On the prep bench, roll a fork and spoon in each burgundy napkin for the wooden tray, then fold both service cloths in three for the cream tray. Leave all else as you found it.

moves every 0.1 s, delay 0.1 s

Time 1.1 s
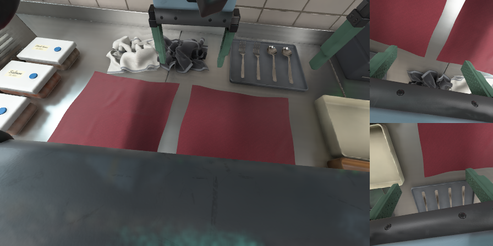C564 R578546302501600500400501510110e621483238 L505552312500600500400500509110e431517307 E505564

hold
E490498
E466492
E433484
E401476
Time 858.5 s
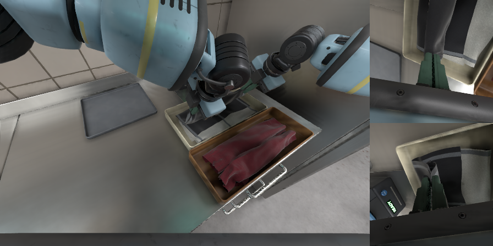C549 R562581363479589540542546421005e620535279 L508577331479589541542546422002e450502290 E500549

R503508495502500501500 L504509494502500501500
R503507496502500501500 L504509494502500501500
R503507496 L503509495
R503506496501500500500 L502508496501500501500
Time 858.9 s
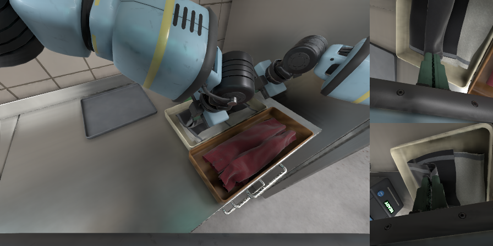C549 R564585361477587543541549423005e623537276 L510582328477587543541549423002e453503289 E500549

R501506496501500500500 L502508496
R501505497 L502506497
L501503499
R501501500
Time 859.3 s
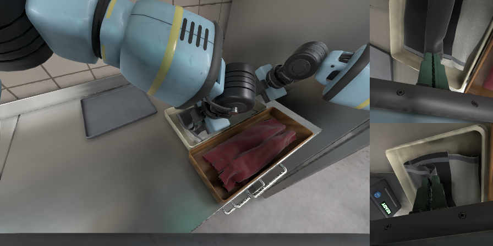C549 R565587359477587544541550423005e625538275 L511585326477587544541550424002e455504290 E500549

hold
L500500499
hold
R501501499 L501502499e503498498
R501502498 L502503497
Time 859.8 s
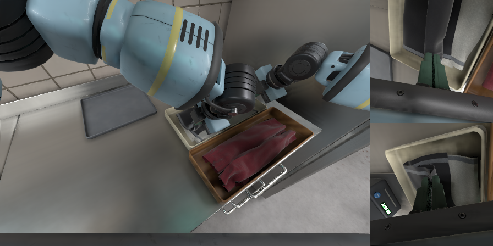C549 R565587359477587544541550423005e625538275 L511585326477587544541550423002e455504290 E500549

R502503497 L503504496
R502503497 L503505495
R502504497 L503506495
R502505497 L503507495
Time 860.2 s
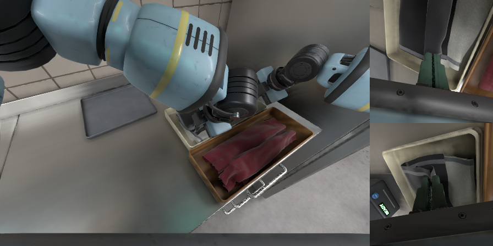C549 R566588358477587544541550423005e626539274 L512587324477587544541550423002e457504289 E500549

R502505498 L503507496
R501505498 L502507496
R501505498 L502507496
R501505498e502499498 L502506497e501508504
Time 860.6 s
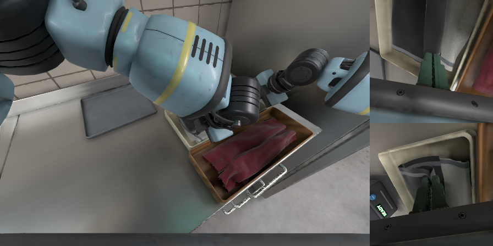C549 R566590357477587544541550423005e627540273 L513590322477587544541550423002e458506289 E500549

R501505499e501498498 L502505498e498511506
R501504500 L501504498e498509505
L501503499
hold
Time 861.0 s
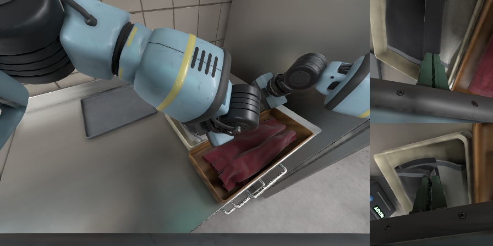C549 R567593357477587544541550423005e627540272 L514592321477587544541550423002e458509291 E500549

L500500500
hold
hold
R498500503
R496500506
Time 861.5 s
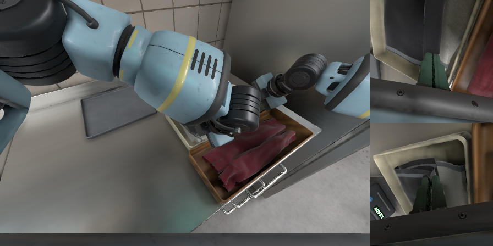C549 R567593357477587544541550423005e627540272 L514593321477587544541550423002e458510292 E500549

R496500507
R496500506500500500510 L500500500500500500510
R497500504500500500505 L499499501500500500507
R499499503501500500510 L499499502500500500508
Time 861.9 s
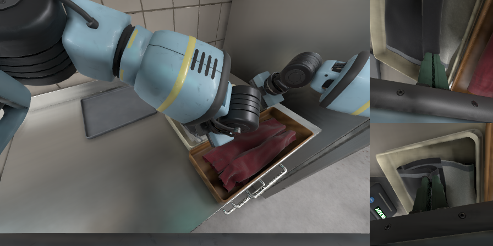C549 R565593359477587544541549423008e625540275 L514593321477587544541550423006e458510292 E500549

R499498503 L499499502
R498498503500500500516 L499498502500500500506
R498498503 L498498503
R498498503500500500506
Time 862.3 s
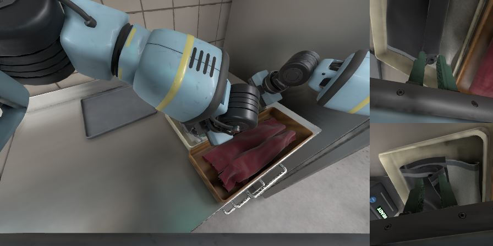C549 R565592361477587544541550424026e624540276 L514592322477587544541550423020e458510292 E500549

R499498503 L499499501
R499498502
R499499501
hold
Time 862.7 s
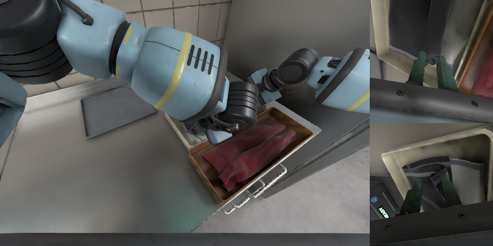C549 R564591362477587544541550424032e623540277 L513592323477587544541550423020e457509292 E500549

R501498499 L501498499
R502495497 L502495498
R503491496 L502492496
R503489495 L503489495
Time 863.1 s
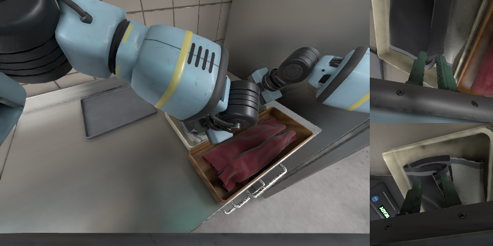C549 R564590361477587544541550424032e624539276 L514590322477587544541550423020e457509291 E500549

R503486494 L503486494
R503483494 L503483493
R504480493 L503480493
R504477493 L504477493
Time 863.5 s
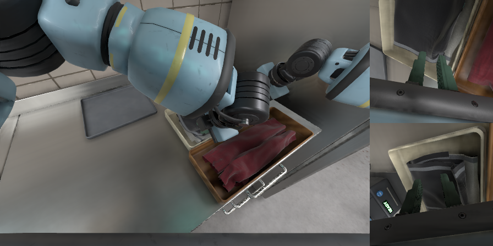C549 R566584359477587544541550424032e626537274 L515584320477587544541550423020e457506290 E500549

R503475494e504488495 L503475494
R502477495 L503477495
R502486497 L501486497
hold
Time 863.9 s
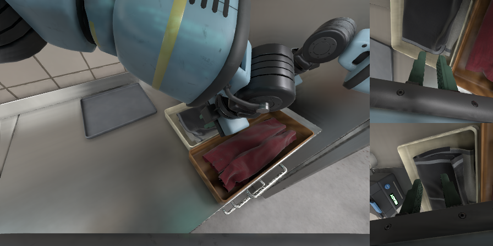C549 R567573356477587544541550424032e627532272 L516574317477587544541550423020e456500287 E500549

hold
hold
R500502499498499499500 L500502501498500499500
R500505498496499498500 L500505503497500498503
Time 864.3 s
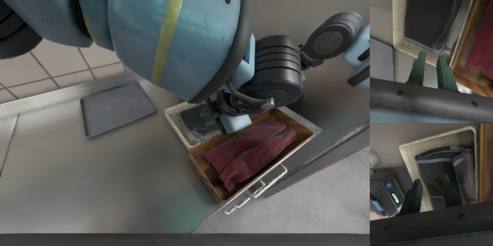C549 R567572356476587544541550423032e627532271 L516573316477587544541550423020e456500287 E500549

R501507498495499497500 L500508504495500497500
R502508498494499496500 L500509504494500497505
R501509498494499496500 L500509505493501496500
R501509497493499496497 L500510505493501496503
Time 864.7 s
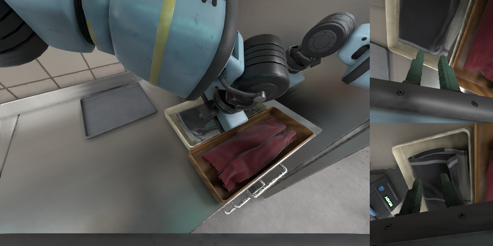C549 R568575355480591537544542421032e625532274 L516575318480590538542543420025e454503289 E500549

R502510496492499496500 L500510505493501496500
R502510496492499495500 L501510505492501496500
R502510497493498495500 L501510505492500496500
R501509497493498496500 L500510505493500496504
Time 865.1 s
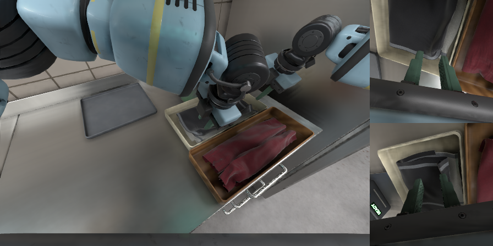C549 R568579353485595526548530417029e622532277 L517580320486595527544530415028e450509293 E500549

R502508496493499496500 L500510505493501496500
R501507497494499496500 L500509504494501497500
R501507498495499497500 L500507503495500497500
R501506498496499498500 L500505502495500498500
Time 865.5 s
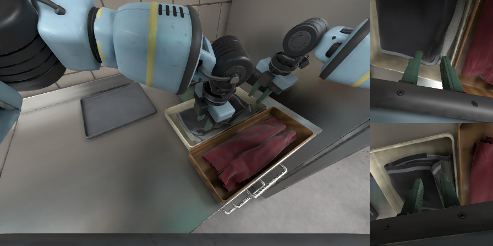C549 R569582352490598517551520416029e618532280 L517584322491598518544520412032e448514295 E500549

L500503502497500499500
R501500500499500499500
hold
hold
